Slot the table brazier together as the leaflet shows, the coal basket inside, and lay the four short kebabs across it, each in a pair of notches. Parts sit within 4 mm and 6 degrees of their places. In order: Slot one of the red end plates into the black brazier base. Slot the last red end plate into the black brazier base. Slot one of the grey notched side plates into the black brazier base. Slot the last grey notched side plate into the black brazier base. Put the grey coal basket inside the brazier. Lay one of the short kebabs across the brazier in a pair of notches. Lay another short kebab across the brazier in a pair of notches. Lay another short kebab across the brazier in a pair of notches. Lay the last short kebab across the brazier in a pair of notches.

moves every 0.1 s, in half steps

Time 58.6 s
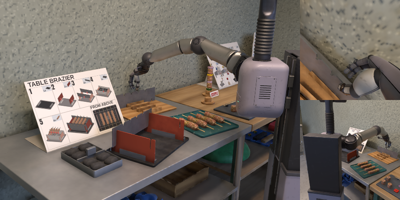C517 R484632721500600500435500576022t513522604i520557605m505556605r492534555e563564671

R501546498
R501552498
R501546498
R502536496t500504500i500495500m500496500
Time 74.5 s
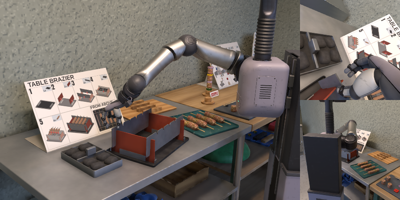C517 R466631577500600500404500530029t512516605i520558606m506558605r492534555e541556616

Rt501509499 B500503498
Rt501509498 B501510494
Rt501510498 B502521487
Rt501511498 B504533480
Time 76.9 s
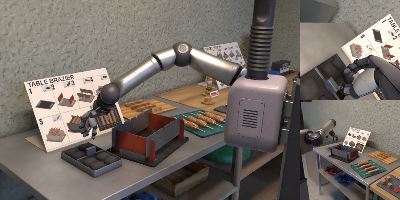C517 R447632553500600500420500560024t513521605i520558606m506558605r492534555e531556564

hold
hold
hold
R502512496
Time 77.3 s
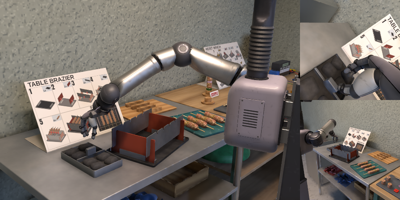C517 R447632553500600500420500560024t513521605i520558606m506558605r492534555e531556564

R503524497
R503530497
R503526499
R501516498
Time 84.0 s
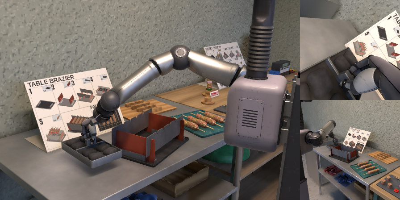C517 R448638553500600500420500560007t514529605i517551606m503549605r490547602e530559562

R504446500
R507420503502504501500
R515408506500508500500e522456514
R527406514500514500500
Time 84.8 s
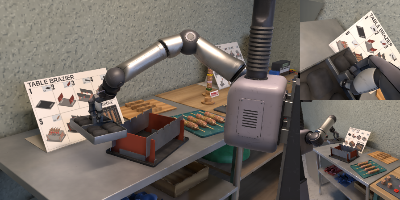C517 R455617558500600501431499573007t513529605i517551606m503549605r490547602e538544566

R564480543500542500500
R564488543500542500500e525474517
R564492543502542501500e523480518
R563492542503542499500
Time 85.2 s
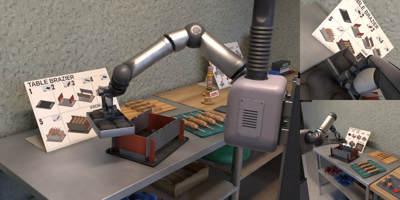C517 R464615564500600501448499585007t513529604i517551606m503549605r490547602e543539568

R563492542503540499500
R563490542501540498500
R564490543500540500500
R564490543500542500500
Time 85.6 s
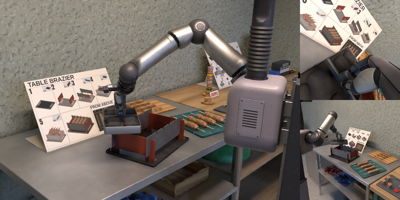C517 R475614573501600501472499596007t513529604i517550606m503549605r490547602e547536571

R564492543502542501500
R563492542503542499500e523488518
R563492542503542499500
R563492542501542498500
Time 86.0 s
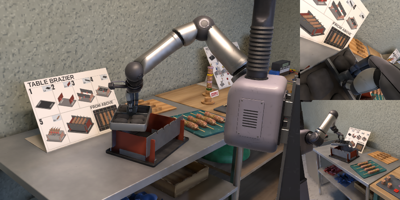C517 R486614580501600502496498600007t513529604i517550606m503549605r490547602e551534573

R564492543502542501500
R563492540502540501500
R562490539502540501500
R557490535500536500500e524494521
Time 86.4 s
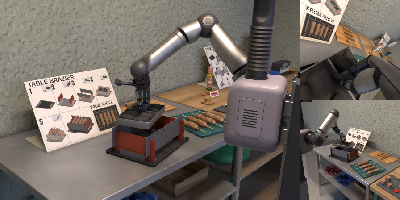C517 R496614587501600502519498598007t513529604i517550606m503549605r490547602e555532576

R548492531501532498500
R534498521501522498500
R523502512501514498500
hold
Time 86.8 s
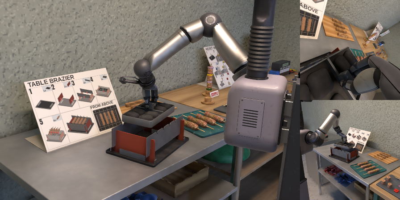C517 R502614592502600502533497594007t513529604i517550606m503549605r490547602e557531579

hold
R503496497
hold
hold
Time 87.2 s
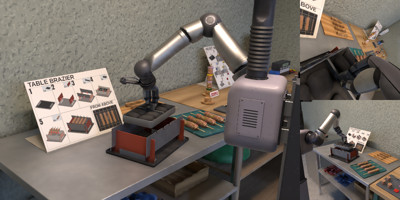C517 R503615592502600502535497594007t513529604i517551606m503549605r490547602e557531579

hold
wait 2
R501492494
hold
hold
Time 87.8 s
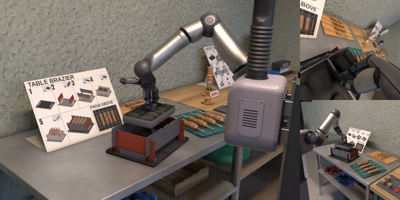C517 R503615592502600502534497594007t513529604i517550606m503549605r490547602e557531579

hold
Rt500533482
hold
hold
R502496496500504500500
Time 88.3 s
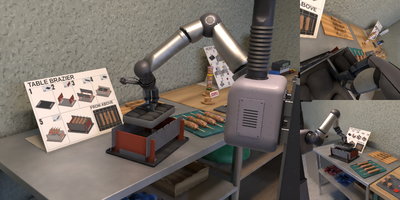C517 R503615592502600502534497594008t512529604i517550606m503549605r489547602e557531579

R501500494501506498500
R501504494501508498500
R501508494501506498500
R502510496503504499500
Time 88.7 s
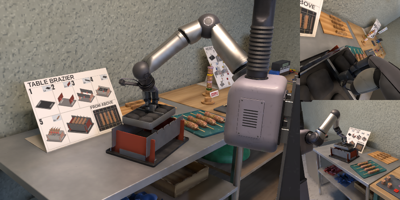C517 R503616592503600502538497593008t512529604i517550606m503549605r489547602e556532578

R502514496
R502516496
R502518496
R502526496e486518507
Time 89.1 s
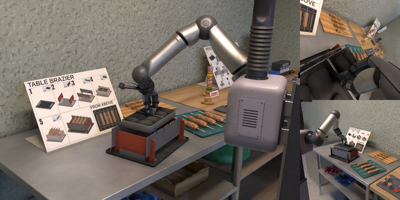C517 R503620592503600503538496592008t512529604i517550606m503549605r489547602e553534578

R502536496
R502546496
R501552498
R502556496
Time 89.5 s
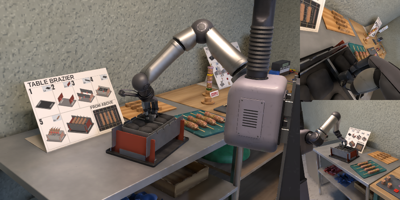C517 R503628592503600503538496592008t512529604i517550606m503549605r489547602e550538578

R502558496
R502556496e472536503
R502554496
R503546497
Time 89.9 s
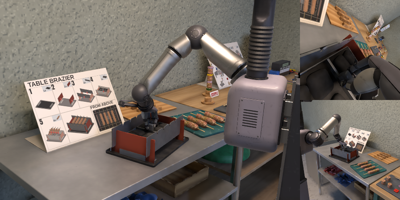C517 R502637592504600503538496592008t512529604i517550606m503549605r489547602e545543579

R503536497
hold
R502504496
hold
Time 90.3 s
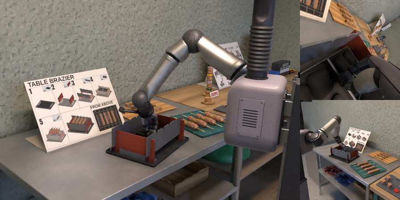C517 R503644592503600503538496592008t512529604i517550606m503549605r489547602e543546579

hold
hold
R501496498500502500500
R501500498
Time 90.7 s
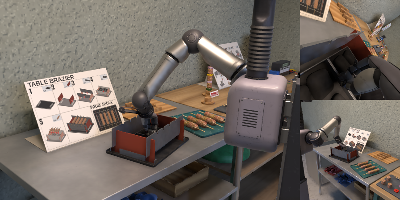C517 R503644592503600503539496592008t512529604i517550606m503549605r489547602e543547579

R503504499
R503504499500502500500
R501504498
R502504496
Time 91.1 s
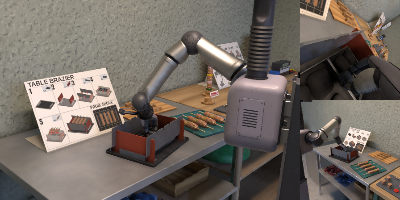C517 R503646592503600503540496592008t512529604i517550606m503549605r489547602e542548579

R502506496
R502506496
hold
R502504496
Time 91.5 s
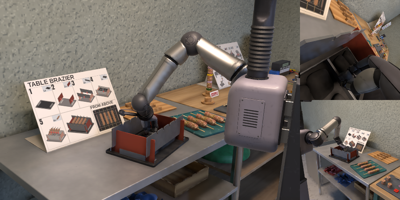C517 R503647592503600503540496592007t512530604i517551606m503549605r489547602e542549578

hold
R501494498
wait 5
R501500498t500525488i500483493m500493496r500496498
Rt499509497i500494498m500497499r500499499
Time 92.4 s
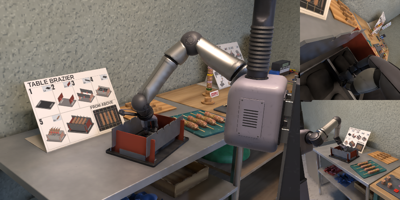C517 R503647592503600503540496592008t512529604i517551606m503549605r489547602e542548578

R502498496t500499500i500501500m500501500r500501500
R502498496t500498500i500502500m500502500r500502500
Rt500497500i500503500m500504500r500504500
Rt500496500i500504500m500504500r500504500
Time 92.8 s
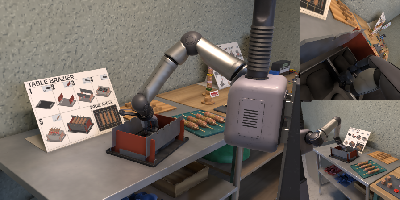C517 R503647592503600503540496592013t512527605i517553606m503552605r489550602e542548578

Rt500492500i500507499m500507500r500509500
Rt500494500i500505499
Rt500497500i501502500
Ri501500500m501501500
hold
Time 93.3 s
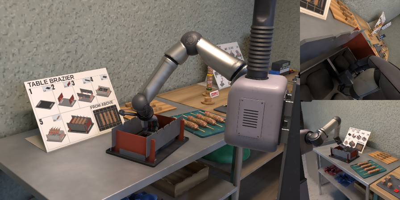C517 R503647592503600503540496592025t512520605i518558605m503558605r489558602e542548578

hold
hold
hold
R500500500
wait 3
R501468498t501500500
R503432499
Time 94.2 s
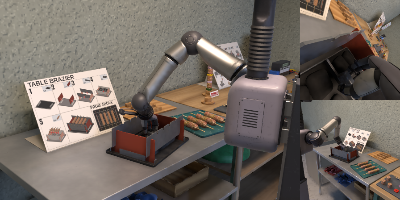C517 R503646592504600503540496592025t512520605i518558605m504558605r489559602e542548578

R507390503e550436506
R518372514500502500500t500496500i500504500m500504500r500504500e569428512
R550398545500508500500e581438530
R582442578500514500500e589456547
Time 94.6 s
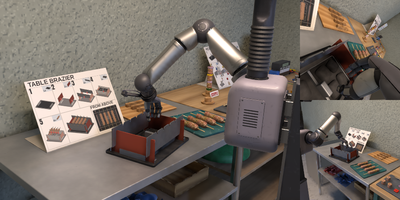C517 R507627596503600503542496591031t513517605i518561605m504561605r489562602e552537580

R609486605499518502500e591476561
R621510619499520502500e593490563
R626522623499520502500e593500562
R628526622500520500500e591508556
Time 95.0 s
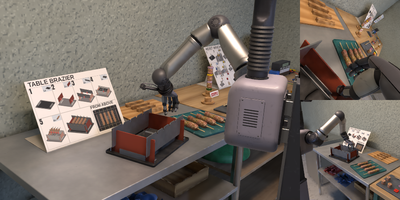C517 R527628616502600502552498586033t512517605i518562605m504562605r489563602e567534590

R628526622500520500500e591512552
R629526620500522500500e589518547
R628526622500522500500e585522541
R628526624500522500500e580526536
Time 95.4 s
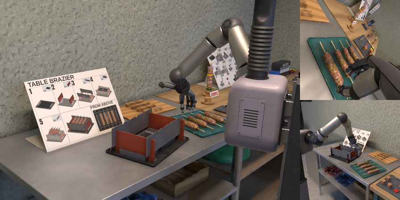C517 R548633636502600500562499579033t512517605i518562605m504562605r489563602e583537598

R628526624500520500500e574530531
R628526624502520501500e568534529
R629526625502520501500e552534526
R628526622502520501500e532534522
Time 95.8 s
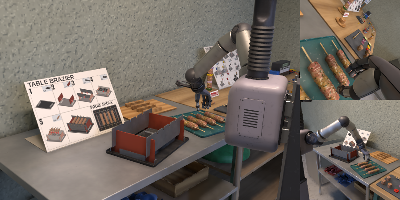C517 R566637654501600500569500572033t512517605i518562605m504562605r489563602e594542603

R619524614502518501500
R603524600502516501500
R570526571502512501500
R539528541
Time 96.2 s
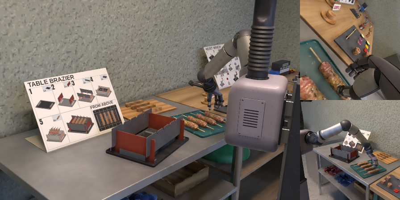C517 R584642671500600499576500565033t512517605i518562605m504562605r489563602e598549607

R517520516
R505510504
hold
hold
hold
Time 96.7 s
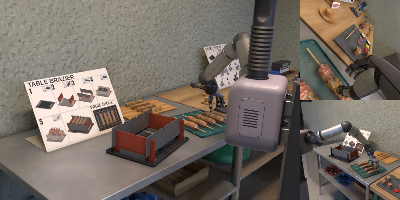C517 R586645674500600500577500564033t512517605i518562605m504562605r489563602e598551608

R499498497
R499500497
R498510495
R497524492e499518508
R497538492e497528512
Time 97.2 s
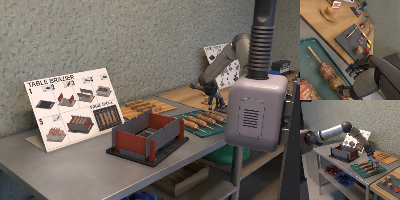C517 R586647673500600500577500564033t512517605i518562605m504562605r489563602e598552609

R498544495e496532514
R499538497e495528511
R501528498t500506500i500496500m500496500r500496500e496524509
R499518497t500507500i500495500m500495500r500495500
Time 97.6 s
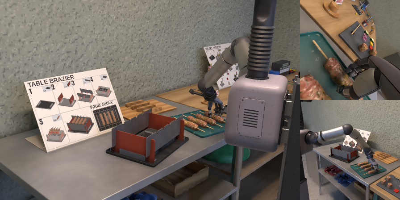C517 R586653673500600500577500564029t512519605i518560605m504560605r489561602e597557610

R499510497i500495500
Rt500506500i500495500m500495500r500495500
Rt500500499i500499500m500495500r500495500
R501500498m500497500
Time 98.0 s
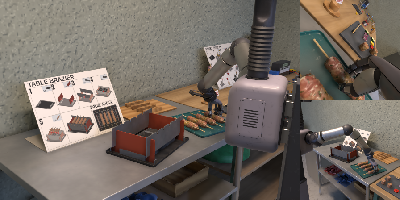C517 R586654673500600500577500564022t512522605i518557606m504556606r489555602e597558611

Rt501506498i500496499m500499499r500496500
Rt501513497i500493498m500499499
Rt501517496i500492498m500498499
Rm500497499r501498499
Rt501515496r501497499
R501490498t501514496i499492498
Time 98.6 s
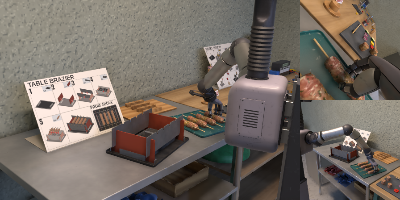C517 R586654673500600500577500564020t513524604i518556605m504556605r490553602e597558611

R501474498
R498460499
R499450497
R499452497
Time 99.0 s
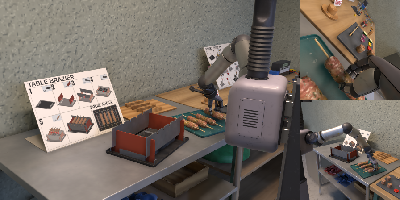C517 R586648673500600500577500564020t513524604i517557605m504556605r490553602e597554609

R501460498
R499474497
hold
hold
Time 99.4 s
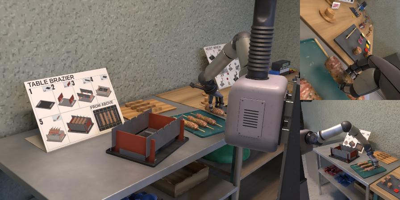C517 R586644673500600500577500564020t513524604i517557605m504556605r490553602e598551608

hold
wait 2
R480490481500498500500e499492497
R458482460500494500500e491478490
R428470434500488500500e479462482
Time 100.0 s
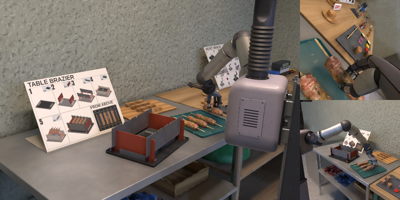C517 R582643669500600500576500565019t513524604i517557605m504556605r490553602e597549607

R408464415500484500500e470452474
R394458402500482500500e465450470
R387458397500480500500e460452468
R386456395500480500500e457458469
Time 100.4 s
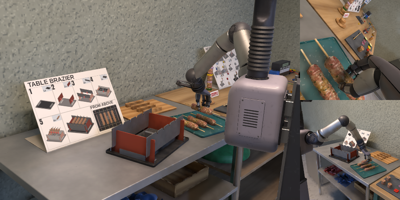C517 R564637654500600501568500573019t513524604i517557605m504556605r490553602e592541603

R384456394500480500500t499513496e453460467
R383456391500480500500e451466466
R382456393498480499500e448470465
R384456394498478499500e444474463
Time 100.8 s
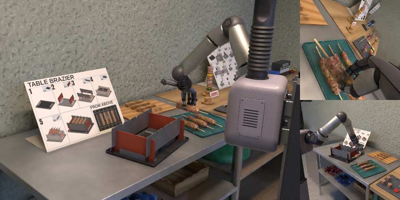C517 R547630639500600501561499579019t512524604i517556605m504556605r490553602e583535597

R384456394500478500500e443476460
R385456392499480502500e439480459
R384458394499480502500e438484456
R389464398499480502500e436490457
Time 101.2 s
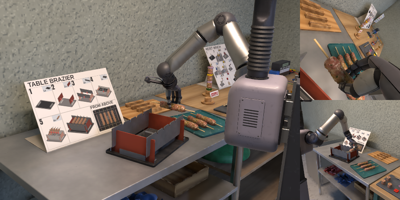C517 R526623620500600501550499587019t512524604i517556605m504556605r490553602e573531590

R398476407500482500500e437498460
R422502428498486499500
R449526450498490499500
R472540473
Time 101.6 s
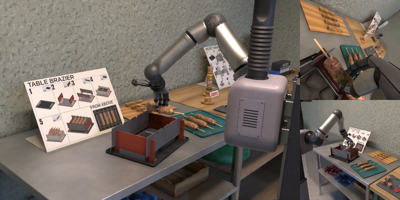C517 R514622610500600501543499590019t512524604i517556605m504556605r490553602e563532585

R488538486
R496526494
hold
hold
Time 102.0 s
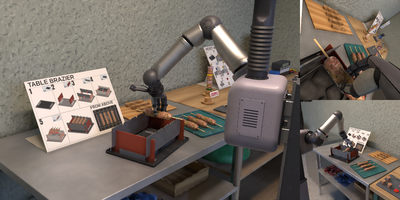C517 R512628608500600500542500591019t512524604i517556605m504556605r490553602e559534584

hold
hold
R503508497502502501500
R504516495
R505524493
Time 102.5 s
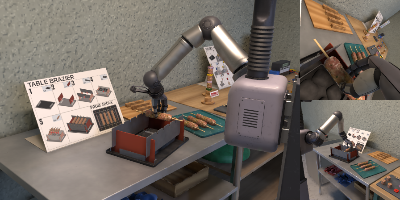C517 R512629608500600501543499590019t512524604i517556605m504556605r490553602e558535584

R502522494500502500500t500510498i500494499
R502516496t500503500i500498500m500499500r500499500
Rt500499500i500501500m500501500r500501500
Rt500498500i500502500m500503500r500502500
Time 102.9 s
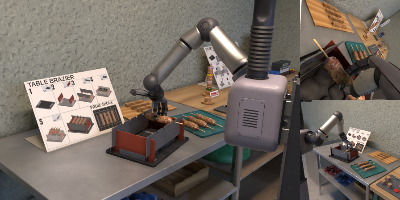C517 R513632608500600501543499590021t512522605i517557606m504556605r490553602e557536584

Rt500497500i500504500m500504500r500504500
Rt500496500i500504500m500504500r500505500
Rm500503500
R499498497r500505500
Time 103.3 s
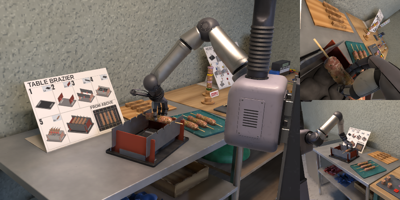C517 R513633608500600501544500590029t512519605i517561606m504560605r490558602e557536584

Rm500501500r500504500
Rt500499500
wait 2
R506478502t500498500i500501500m500501500r500501500e517492507
R515464511500502500500
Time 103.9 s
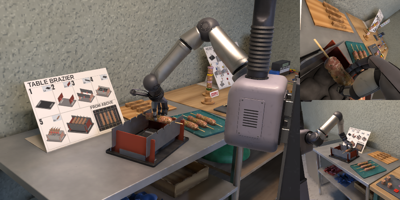C517 R513632608500600501544499590031t512517605i517562606m504561605r490562602e557536584

R544466539500508500500
R576484567500516500500e562488533
R600500593500520500500e573496544
R612510604500522500500e577502548
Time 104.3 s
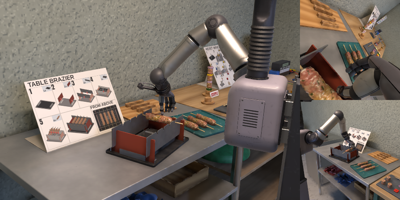C517 R520628615500600501548500588033t512516605i517562606m504562605r489563602e566534589

R618514607500522500500e576506546
R618514607500524500500e576510541
R618514607500524500500e571514537
R617512609500524500500e568520534
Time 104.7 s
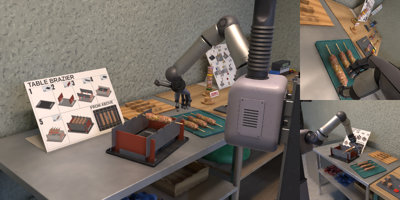C517 R542631635499600500561501580033t512516605i517562606m504562605r489563602e579535596

R619514609501524498500e565522532
R619514609501524498500e560528532
R616518606501524498500e554534532
R610522599501522498500e546540530
